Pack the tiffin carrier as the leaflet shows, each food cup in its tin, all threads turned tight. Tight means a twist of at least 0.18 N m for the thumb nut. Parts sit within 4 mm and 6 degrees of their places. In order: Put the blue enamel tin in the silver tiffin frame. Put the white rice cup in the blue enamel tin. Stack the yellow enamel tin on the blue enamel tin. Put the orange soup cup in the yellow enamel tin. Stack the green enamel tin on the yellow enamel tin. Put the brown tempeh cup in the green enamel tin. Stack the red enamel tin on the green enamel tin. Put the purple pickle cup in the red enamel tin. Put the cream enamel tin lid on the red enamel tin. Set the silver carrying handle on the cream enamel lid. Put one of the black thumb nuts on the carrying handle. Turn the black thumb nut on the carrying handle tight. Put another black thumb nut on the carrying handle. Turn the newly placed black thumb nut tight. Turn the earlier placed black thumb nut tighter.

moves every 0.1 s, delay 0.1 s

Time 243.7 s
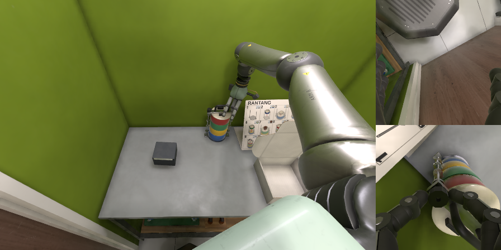C546 R565636414500600499458499409025t500477645i523588640m500520646r477588640e572545342 L445695234509597480447487416126t500576645i523426647m500426647r477426647e461622159 E476546

R499499498501450500500m500501500
R500499498500450500500i500506497m500502500r500505496
R500499498500450500500t500499500i500509494r500509493e496499500
R499498499500450500500i500510493r500510493e498502501
R499498498500455500500i500509492m500497500r500511492
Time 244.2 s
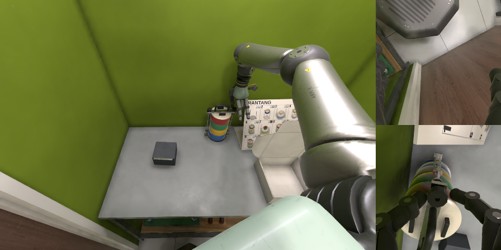C546 R565635414500600499548499413028t500476645i523595636m500522646r477596635e573542342 L445694234509597480447487416126t500576645i523426647m500426647r477426647e461622159 E476546

R499498498500465500500i500508493
R499499498500482500500m500496500
R499499499500500500500t500502500m500498500r500501499
R500499499500518500500t500506499i500502499m500494498r500499501
R500499498501536500500t500509498i500498502m500489496r500496504
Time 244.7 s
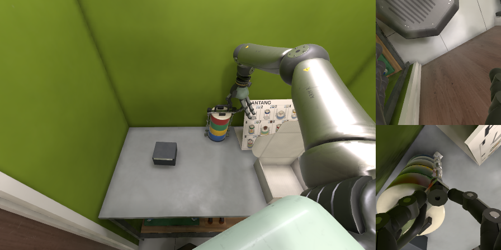C546 R565636414500600499565499424024t500477645i523600632m500519646r477601631e572542342 L445695234509597480447487416126t500576645i523426647m500426647r477426647e461622160 E476546

R500499498501548500500t500509497i500494505m500487495r500493506
R500498498500551500500t500509497m500487496r500492506
R499498498500551500500i500493505r500493505
R499498498500550500500i500494504r500494504
R500498498500550500500r500493504
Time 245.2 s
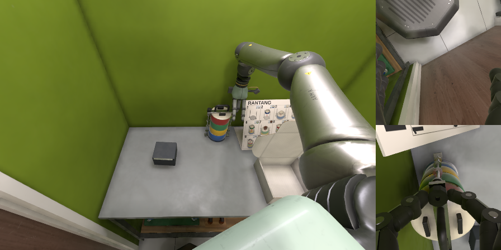C546 R565636414500600500479500402020t500480644i523591638m500517646r477591638e573547342 L445695234509597480447487416126t500576645i523426647m500426647r477426647e461622159 E476546

R500498498500550500500i500495503r500493504e496501500
R500498498500545499500t500504499i500499501m500494498r500498501
R500498498500534499500t500499500i500502499m500499500r500504498
R500499498500521500500m500500499r500505497e498499501
R500499498500509500500t500499500m500500499
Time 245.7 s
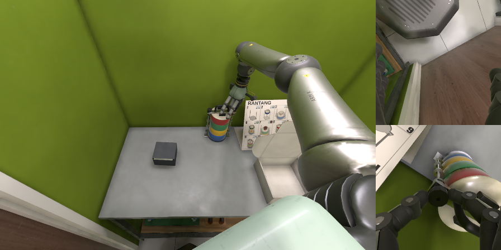C546 R566636414500600499420500440022t500479644i523591639m500519646r477590639e572548342 L445695234509597480447487416126t500576645i523426647m500426647r477426647e461622159 E476546

Rt500499500m500500499
Rt500498500m500501500
hold
Rt500499500
R499498498501499500500
R499498498501494500500
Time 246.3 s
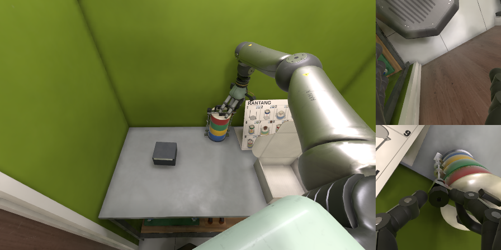C546 R565636414500600500420500441026t500477644i523591639m500520646r477591638e573547342 L445695234509597480447487416126t500576645i523426647m500426647r477426647e461622159 E476546

R499498498500487500500i500501499r500501499
R499498499500473500500i500503498m500501500r500503498
R499498499500459500500t500499500i500506495m500502500r500507495
R499498498500452501500i500507494r500507495
R499499497500451500500i500504497
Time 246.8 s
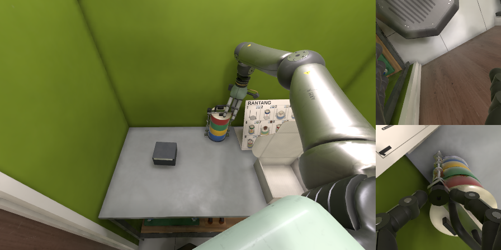C546 R565636414500600499465499406028t500477644i523594636m500522646r477596634e573545342 L445695234509597480447487416126t500576645i523426647m500426647r477426647e461622159 E476546

R500499498501452500500i500503498r500504496
R499499498501451500500i500504497r500504497e500496499
R499498498500451500500t500499500i500504496r500504497e499501501
R499498499500453500500t500501501i500506495m500500501
R500499499500462500500t500504501m500496501r500501499e498501501
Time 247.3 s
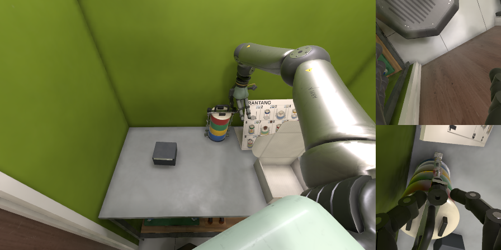C546 R565636414500600500552500415029t500476645i523598633m500522646r477602629e573543342 L445695234509597480447487416126t500576645i523426647m500426647r477426647e461622160 E476546

R500499498500473500500t500504500
R500499498500491500500t500501500m500498500
R499498498500508500500t500505498i500500499m500493497r500500499
R499499498500527500500t500508497i500496503m500488495r500498502
R499499498500541500500t500510497i500493506m500487495r500494504
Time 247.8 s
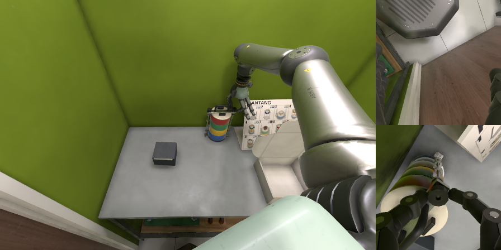C546 R565636414500600499556500417022t500479645i523599632m500518646r477599633e573543342 L445695234509597480447487416126t500576645i523426647m500426647r477426647e461622159 E476546

R500498498501546500500i500493505m500487496r500494505
R499498498500547500500t500509497i500495503r500494505
R499498498500547500500i500496503r500493504
R499498498500547500500i500493504r500495504
R500498498500547500500i500493504r500495503e498501501
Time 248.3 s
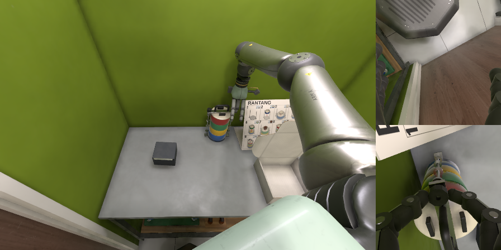C546 R565636414500600500472500404020t500480645i523590639m500518646r477589640e573547342 L445695234509597480447487416126t500576645i523426647m500426647r477426647e461622159 E476546

R500498498500546500500t500506498i500497502m500491497r500496502
R499498498500537500500t500502499i500504498m500497499r500499500
R499499498500526500500t500499500i500506497m500501500r500503498e498498501
R499498498500509500500
R500498498500492500500t500499500m500501500
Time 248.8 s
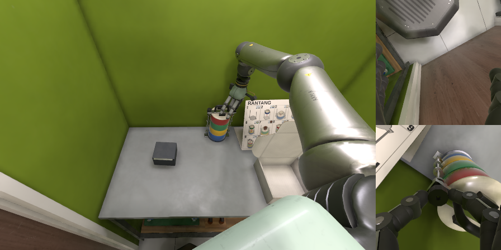C546 R565636414500600500425500434023t500479645i523591639m500519646r477589640e573547342 L445695234509597480447487416126t500576645i523426647m500426647r477426647e461622159 E476546

R500498498500474500500t500499500m500501500
R499498498500460500500t500498500m500502500
R499499498501454500500t500498500m500502500
R500499498501453500500
R500498498500453500500i500507495r500506496
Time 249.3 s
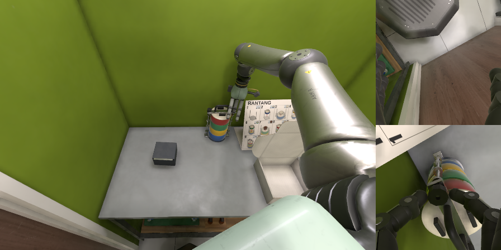C546 R565636414500600500486500401028t500476645i523590639m500522647r477590639e574544342 L445695234509597480447487416126t500576645i523426647m500426647r477426647e461622159 E476546

R500499498500453499500t500499500i500508494m500501500r500509493e497498501
R499499499501453500500i500506495r500510492
R499499498500455500500t500502500i500509493m500498500r500509493e499502501
R499498498500463500500t500505500m500495500
R500499498500474500500t500503499i500504496m500495499r500502498e498503501
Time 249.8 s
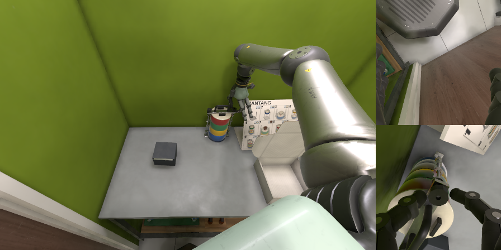C546 R565636414500600500563500422026t500477645i523600631m500521647r477602630e573543342 L445695234509597480447487416126t500576645i523426647m500426647r477426647e461622160 E476546

R500498498501491500500t500501500i500502498m500499500r500501499
R499499498500508500500t500502500m500497499
R499498498500526500500t500506498i500498502m500492497r500497502
R499499498500540500500t500509497i500495504m500486495r500494505
R500499499500546500500t500509497i500494505m500485495r500494505
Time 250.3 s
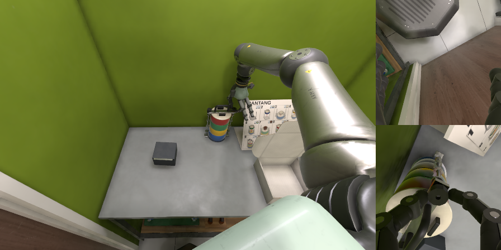C546 R565636414500600500541500409021t500480644i523600631m500518646r477600631e573545342 L445695234509597480447487416126t500576645i523426647m500426647r477426647e461622160 E476546

R500498499500547500500t500509497i500494505r500494505
R500499498500547500500i500494505m500487496r500494505
R500499498500547500500i500493505r500493505
R500498498500547500500i500493504r500493504e498500500
R500498498500546500500t500506498i500496503m500490497r500496503
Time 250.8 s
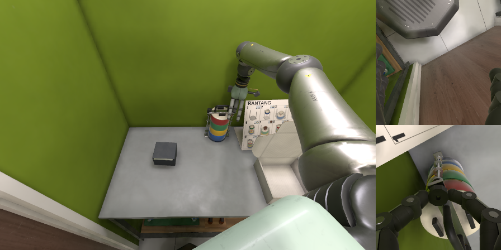C546 R565636414500600500455500410020t500480644i523590639m500518646r477590639e573548342 L445695234509597480447487416126t500576645i523426647m500426647r477426647e461622159 E476546

R500498498500537500500t500502499i500502499m500496499r500502499e497500500
R500499498500526500500t500499500i500505497m500500499r500505497
R500498498500509500500m500501500
R500499498500492500500t500499500
R499499498500473500500t500499500m500501500
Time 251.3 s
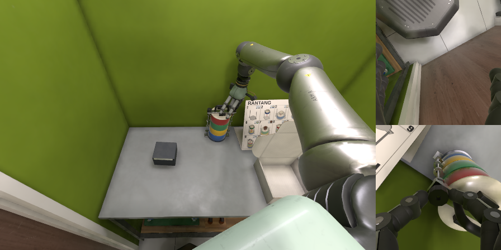C546 R565636414500600500429500430023t500479644i523593637m500520646r477593637e573548342 L445695234509597480447487416126t500576645i523426647m500426647r477426647e461622159 E476546

R499499498500460500500t500498500m500501500
R499498498501454500500t500498500
R499498498501453500500
R500498498500453500500i500504497m500501500r500504497
R499499498500453500500t500499500i500506495m500502500r500506495
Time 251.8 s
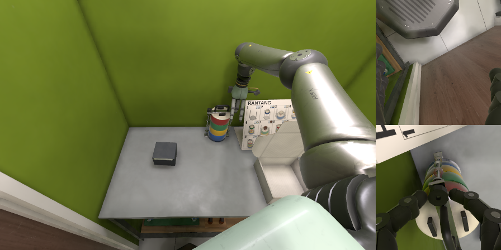C546 R565636414500600499503499400027t500477644i523594636m500521646r477594636e573544342 L445695234509597480447487416126t500576645i523426647m500426647r477426647e461622160 E476546

R498499498501453500500i500507494r500507494
R499499498501454500500t500501500i500506495m500499500r500506494e501499500
R500498498500462500500t500504500m500496500
R501499498500474499500i500502498r500503498
R499499499501491500500t500499500m500499500
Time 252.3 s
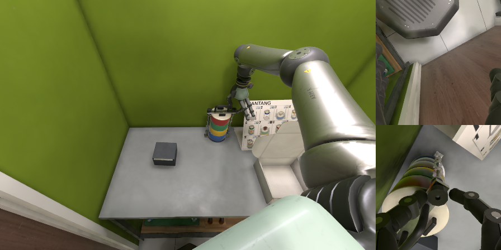C546 R565637414500600500569500428024t500478645i523602629m500520646r477602629e573543342 L445696234509597480447487416126t500576645i523426647m500426647r477426647e461622160 E476546

R499499498500508500500t500502499i500499500m500495498r500499501
R499498498500527500500t500506498i500494505m500490496r500494505
R499498498500540500500t500509497m500487495r500494505
R499499499500546500500i500494505r500494505
R500499498500548500500t500508498i500494505m500487496r500494505
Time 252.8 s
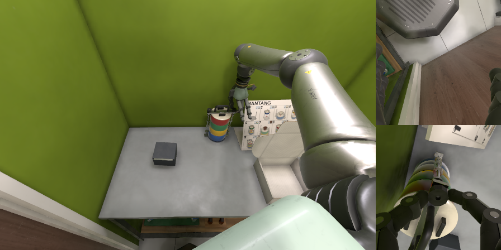C546 R565637414500600500525500403020t500480644i523597634m500518645r477597633e573546342 L445696234509597480447487416126t500576645i523426647m500426647r477426647e461622160 E476546

R500498498500547500500i500493505r500494505
R500498498500547500500i500493504r500493505
R500499498500547500500i500493504r500493504e498503500
R500499498500546500500t500506498m500491497r500497502
R500498498500538500500t500502499i500502499m500497499r500503498e497501500
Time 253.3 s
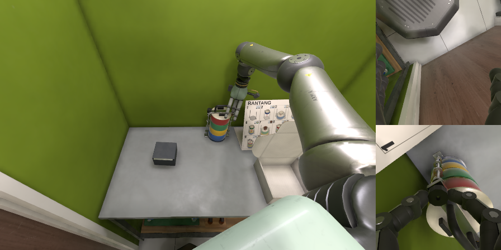C546 R565635414500600500441500419020t500480644i523587640m500518646r477588640e573547342 L445695234509597480447487416126t500576645i523426647m500426647r477426647e461622159 E476546

R500499498500527500500t500499500i500504498m500501500
R499499498500514500500r500504498
R499499498500505500500t500499500m500501500
Rt500499500m500501500
Rt500498500m500501500
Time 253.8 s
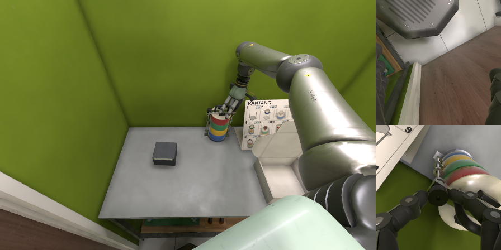C546 R565636414500600500423500437024t500478644i523591638m500520646r477592638e573548342 L445695234509597480447487416126t500576645i523426647m500426647r477426647e461622159 E476546

R500498498500499500500m500501500
R500498498500494500500e498495500
R500498498500487499500t500499500i500505496m500502500r500504497
R499499498500473499500i500507495
R499499498500459500500i500507495r500504497
R499498498500453500500t500499500i500506495r500504497
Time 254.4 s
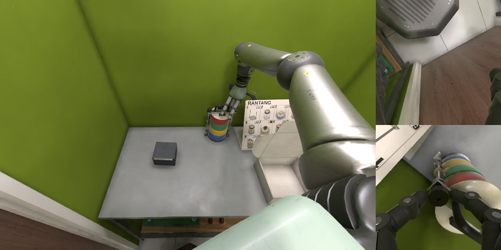C546 R565636414501600499445500417028t500477644i523597634m500522646r477594636e572545342 L445695234509597480447487416126t500576645i523426647m500426647r477426647e461622160 E476546

R500498498500452500500i500504497r500504496
R500499498500453500500i500503497r500504496
R499499498500453500500r500504497e498498500
R499498498500453501500m500501500e498501500
R499499498500454501500t500501500m500499500r500507494e500505501
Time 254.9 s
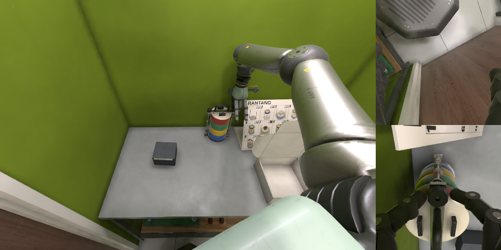C546 R565635414501600499531499405029t500476645i523602630m500522646r477596635e572542342 L445695234509597480447488416126t500576645i523426647m500426647r477426647e461622159 E476546

R500499498500462500500t500504500m500496500
R500499498500473500500
R499498499501491500500t500504500m500496500
R499498498501508500500t500501499i500500501m500498499r500501499
R500499498500527500500t500504498i500496504m500492497r500499501
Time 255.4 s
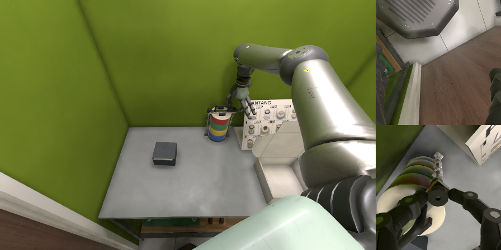C546 R565636414500600500570500428023t500478645i523602629m500520646r477601631e573543341 L445695234509597480447487416126t500576645i523426647m500426647r477426647e461622159 E476546

R500499498500542500500t500508497i500494505m500487495r500495504
R499499498500548500500i500492506m500488496r500493506
R499498498500548500500t500508498i500493505m500488496r500493506
R499498498500548500500t500508498i500493505r500494505
R499498498500548499500i500493504r500495504
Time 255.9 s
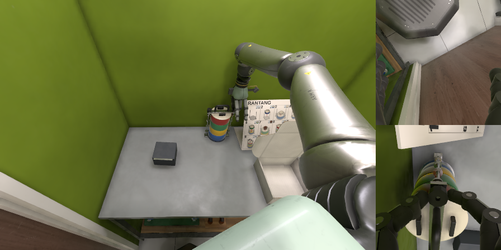C546 R565636414500600500498500400020t500480644i523594636m500517645r477594636e573547342 L445695234509597480447487416126t500576645i523426647m500426647r477426647e461622159 E476546

R500498498500548499500i500493504e495502501
R500498498500546500500t500506498i500496502m500491497
R500498498500538500500t500502499i500502499m500497499r500501499e497500501
R500499498500527500500t500499500i500505498m500500499r500503498
R499498498500509500500m500501500
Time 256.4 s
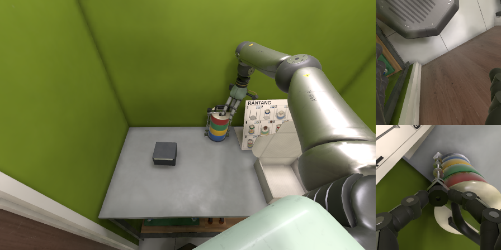C546 R565636414500600499427500431021t500480644i523589639m500519646r477589640e572547342 L445695234509597480447487416126t500576645i523426647m500426647r477426647e461622159 E476546

R499499498500492500500t500499500
R499499498501473500500t500498500i500500499
R499499498501459500500i500502498m500501500
R500498498500453500500
R499498499500452500500i500502499
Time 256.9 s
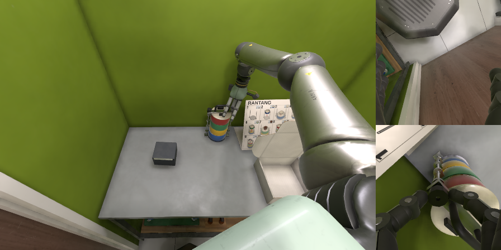C546 R565636414500600500459500409025t500477644i523590639m500520646r477592638e573545342 L445695234509597480447487416126t500576645i523426647m500426647r477426647e461622159 E476546

R499499498500452500500i500506495m500501500r500504497
R499499498500451500500t500499500i500506496m500502500r500506496
R500498498500452500500i500506496m500502501r500508493
R500498498500454500500t500500501i500509493m500500501r500508493e499501501
R499499498500462500500t500504501m500496501
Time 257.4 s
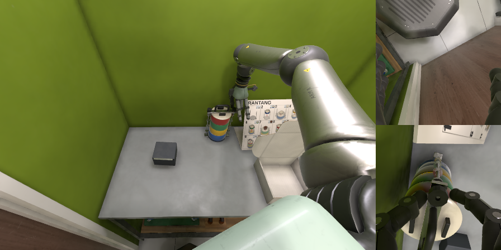C546 R565636414500600499547499412028t500477644i523597634m500522646r477596635e573542342 L445695234509597480447487416126t500576645i523426647m500426647r477426647e461622159 E476546

R500500498500473500500m500495500e498504501
R499498499500491500500t500501499m500498499
R500498498500509500500t500503498i500500499m500494497r500502498
R500499498501527500500t500506497i500497503m500489496r500498501
R500499498501541500500i500493505m500490496r500495504
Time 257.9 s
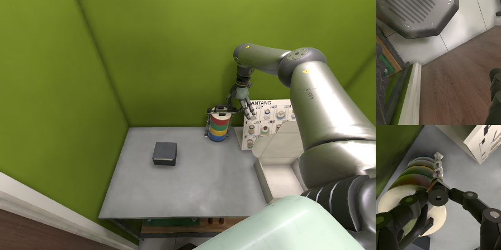C546 R565636414500600499563499423023t500478644i523600632m500519646r477599633e573544342 L445695234509597480447487416126t500576645i523426647m500426647r477426647e461622159 E476546

R499498498500547500500i500493505m500492497r500494504
R499498498500548500500i500494505m500491497r500496503
R499498498500548500500t500507498i500493504m500489497r500498502
R500498498500549500500i500493504m500488496e497502501
R500498498500548500500t500509498i500494504m500487496
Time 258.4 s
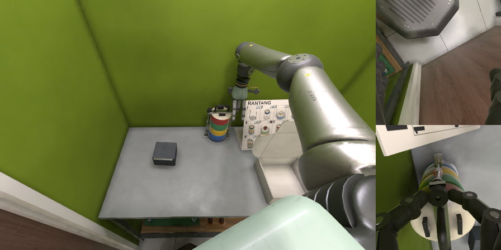C546 R565636414500600500481500402022t500479644i523589639m500518646r477589640e572548342 L445695234509597480447487416126t500576645i523426647m500426647r477426647e461622159 E476546

R499498498500547500500t500506498i500496502m500490497r500499500e497502501
R500498498500539500500t500502499i500501500m500497499r500499500
R500498498500527499500t500499500i500503498m500501500e496496500
R500499498500509499500r500499501
R499498498500492500500t500498500r500498502
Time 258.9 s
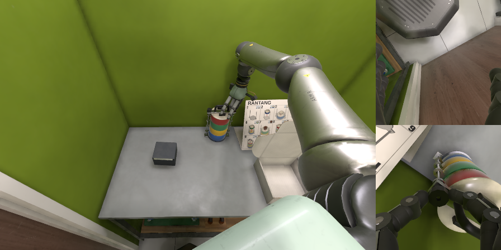C546 R565636414501600499423500436024t500479644i523588640m500520646r477588640e572547342 L445695234509597480447487416126t500576645i523426647m500426647r477426647e461622159 E476546

R499499498500473501500t500498500m500500499r500498502
R499499499500458500500r500501500
R499499498500453500500
R499498498500452500500
R500498498501452500500i500502499m500501501r500503498
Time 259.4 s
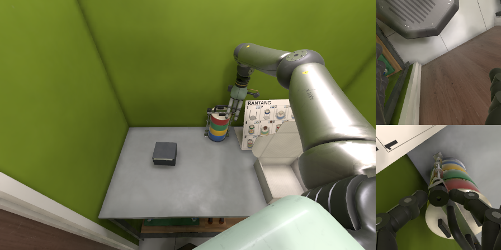C546 R565636414500600499476499403026t500477644i523589640m500520646r477587641e572544342 L445695234509597480447487416126t500576645i523426647m500426647r477426647e461622159 E476546

R500499498500451500500i500506496r500505496e500501501
R500499498500452500500t500499500i500508494m500502500r500508494
R499499498500454500500t500500501i500512491m500499500r500514489e498500500
R499498499500462500500t500504500m500496500r500514489
R499498498500473500500e498503501
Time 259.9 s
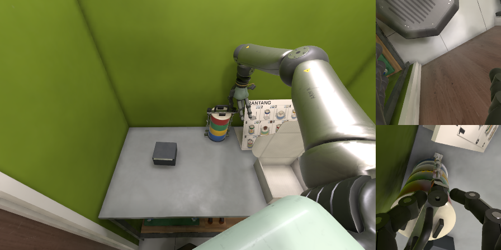C546 R565636414501600500560499420027t500476645i523599632m500521646r477595636e572542342 L445695234509597480447487416126t500576645i523426647m500426647r477426647e461622159 E476546

R499498498500491500500t500501500m500499500
R500500498500509500500t500504499i500498501m500494498r500501499
R500499498500527500500t500507498i500495504m500489496r500496503
R500499498500541500500t500509497i500494505m500486495r500493506
R499499498501547500500i500494505m500488496r500494505
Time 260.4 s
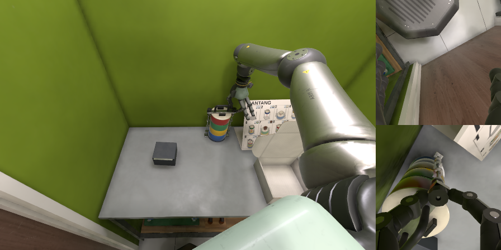C546 R565636414500600499550499414021t500479645i523599632m500518646r477600632e572545342 L445695234509597480447487416126t500576645i523426647m500426647r477426647e461622159 E476546

R499498498501548500500t500509497i500494505m500487496r500494505
R500498498500548500500i500493505r500494505
R500499498500548500500i500493504r500494504e495503500
R499499498500548500500i500493504
R500498498500546500500t500506498i500496502m500490497e498500501
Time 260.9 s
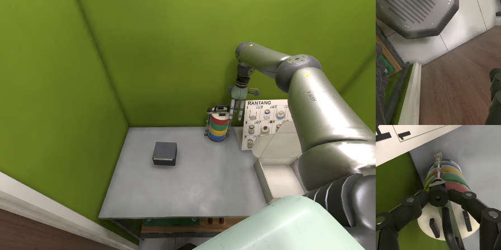C546 R565637414500600500463500407020t500480644i523589639m500518646r477590639e572548342 L445696234509597480447487416126t500576645i523426647m500426647r477426647e461622160 E476546

R500498498500538500500t500502499i500502499m500497499r500502499
R500498498500527500500t500499500i500504498m500501500r500503498
R500499498500515500500i500504498
Rt500499500
Rt500499500m500500499
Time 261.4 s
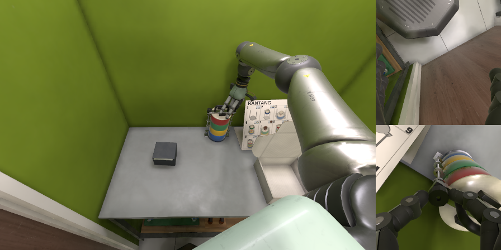C546 R566636414500600499422500438023t500479644i523591638m500520646r477590639e572548342 L445695234509597480447487416126t500576645i523426647m500426647r477426647e461622159 E476546

Rt500497500m500501500
Rm500502500
Rt500499500
Rm500501500
R499498498t500499500i500505496m500501500r500508494
R499498498500495500500i500508494r500507495
R498498498501487500500i500509493m500501500r500512490
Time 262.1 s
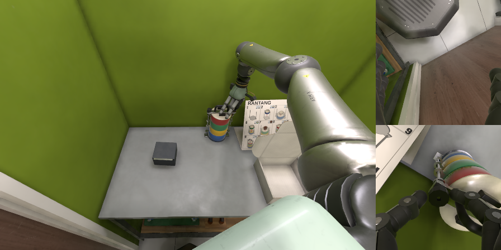C546 R565636414500600499424499435028t500476645i523595635m500522646r477592638e572548342 L445695234509597480447487416126t500576645i523426647m500426647r477426647e461622159 E476546

R499498498501472500500i500507495
R500498498500459500500
R500499499500452500500i500502498r500507494
R499499498500451500500i500502498r500507494e499491500
R499498498500451500500
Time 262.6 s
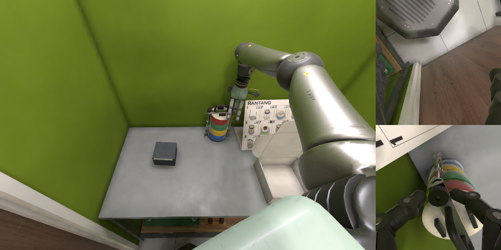C546 R565636414500600499487499401029t500476645i523600631m500523646r477600631e573545342 L445695234509597480447487416126t500576645i523426647m500426647r477426647e461622159 E476546

R499498498500451500500r500502498
R499499498501451500500i500503497e499498499
R500499498501452500500t500501500i500502498m500499500
R500499498500462500500t500504500m500496500e499502501
R499498499500473500500
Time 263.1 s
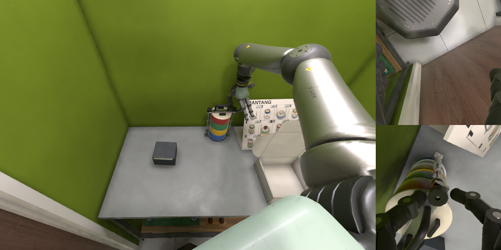C546 R565636414500600500567500425027t500477645i523600632m500522646r477602630e573542342 L445695234509597480447487416126t500576645i523426647m500426647r477426647e461622159 E476546

R499499498500491500500t500504500m500496500
R499499498500509500500t500502500m500497499
R500499498500528500500t500505498i500500499m500491497r500496503
R500499498500542500500t500508497i500497503m500486495r500494505
R500499498500550500500t500508497i500494505r500494505
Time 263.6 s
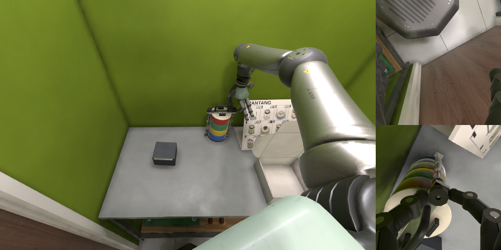C546 R565636414500600499544500410021t500480644i523597634m500518646r477599632e573545342 L445695234509597480447487416126t500576645i523426647m500426647r477426647e461622160 E476546

R499498498500550499500t500509497i500494505m500487495r500494505
R499498498500551499500i500494504m500487496r500494505
R499498498501551500500i500495503r500493505
R500498498501551500500i500496502r500493504e500501499
R500498498500549500500t500506498i500497502m500490497r500497502
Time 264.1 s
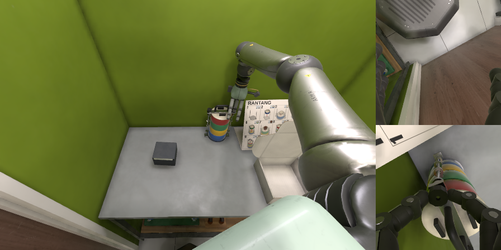C546 R565637414500600500452500412020t500480644i523589639m500518646r477589639e573548342 L445695234509597480447487416126t500576645i523426647m500426647r477426647e461622159 E476546

R499499498500539500500t500502500i500501500m500497499r500503498e496500500
R499499498500526500500t500499500i500502499m500500499
R500498498500509500500m500501500r500504498
R500499498500492500500t500499500e498496500
R499499498500472500500m500501500
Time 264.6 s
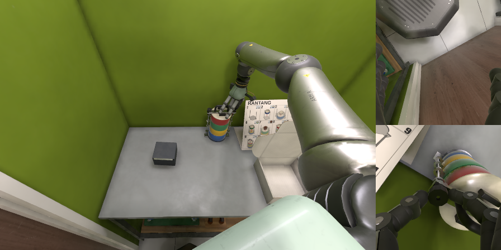C546 R565636414500600499425500434023t500479644i523588641m500520646r477594637e572547342 L445695234509597480447487416126t500576645i523426647m500426647r477426647e461622159 E476546

R499498498500457500500t500498500i500502498m500501500
R499498498501450500500i500502498
R499498498501450500500t500498499
R500499498500450500500t500499500i500507496m500502500r500504497
R500499498500449500500i500515489r500508494e496499500
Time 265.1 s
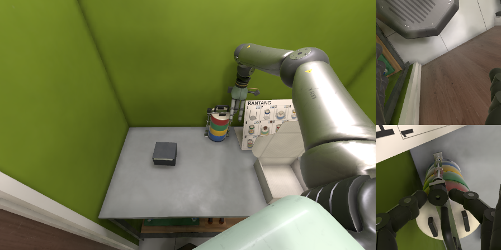C546 R565636414500600500503500400027t500476644i523585642m500521646r477592638e573543342 L445695234509597480447487416126t500576645i523426647m500426647r477426647e461622160 E476546

R499498499500449500500t500499501i500512491e497502501
R499498498500452500500t500500501i500513489m500499500r500508493
R499499498500460500500t500504500m500496500e498501501
R500499498500473500500t500505500
R500499498500491500500t500502499m500497499
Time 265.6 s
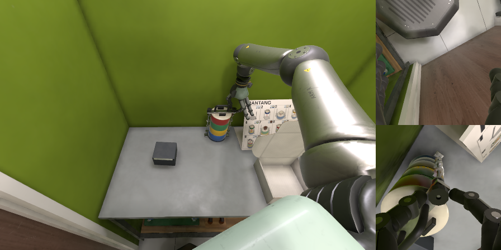C546 R565636414500600499572499431024t500478645i523597634m500520646r477599633e573543342 L445695234509597480447487416126t500576645i523426647m500426647r477426647e461622160 E476546

R499498499500508500500t500505498i500504497m500492497r500502498
R499499498500528500500t500509497i500499500m500487495r500498501
R499498498501543500500i500496503m500487495r500495504
R500498498501549500500i500494505m500487496r500494504
R500498498500551500500i500493505m500487496r500496503
